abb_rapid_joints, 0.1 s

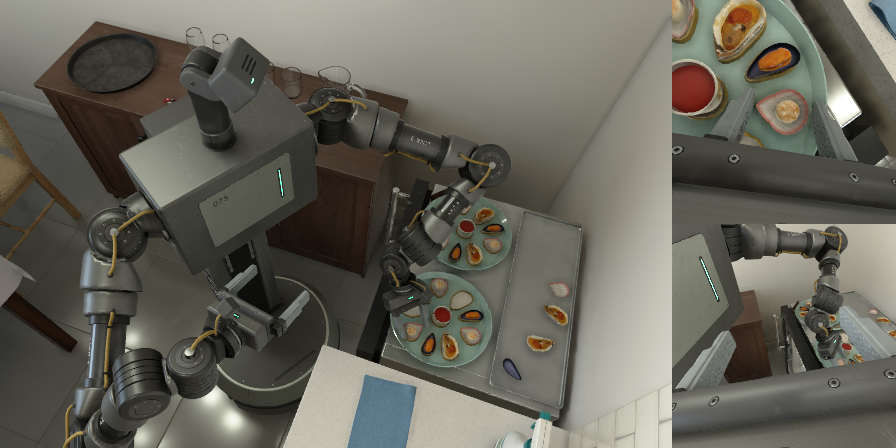R joints 62 37 -20 132 -63 34 -96, 350 -79 420, -28 93 -24, 93 33 17, 110. L joints 78 42 -118 124 -37 -58 -44, 483 214 4, 58 -13 -80, -22 -97 0, 59. Torso joints 838. Base. Camera 731 -246 1256, -42 34 -84, 62 78 0
T_ROB_R: MoveAbsJ [61.5,36.9,-20.5,131.7,-63.1,34.0,-95.7], vmax, fine, tool0;
T_ROB_R: g_MoveTo 110.0;
T_ROB_L: MoveAbsJ [78.1,41.6,-117.6,124.2,-36.9,-57.8,-43.5], vmax, fine, tool0;
T_ROB_L: g_MoveTo 59.4;
Set_torso [838.2];
Set_base [0.0,0.0,0.0];

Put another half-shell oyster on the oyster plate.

T_ROB_L: MoveAbsJ [83.5,42.5,-116.7,127.5,-45.3,-55.5,-34.7], vmax, fine, tool0;
